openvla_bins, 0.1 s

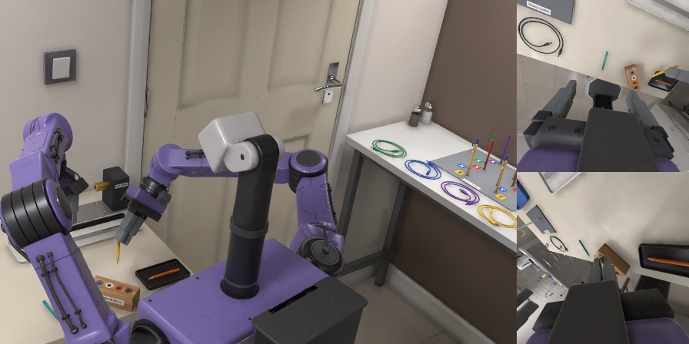R -322 156 1749, -51 85 -8, 64 44 63, 7. L -435 109 1525, -13 86 49, 70 -27 66, 94. Camera 1135, 13 -86 -49

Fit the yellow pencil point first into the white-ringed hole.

129 129 121 146 110 136 0 128 128 128 128 128 128 255
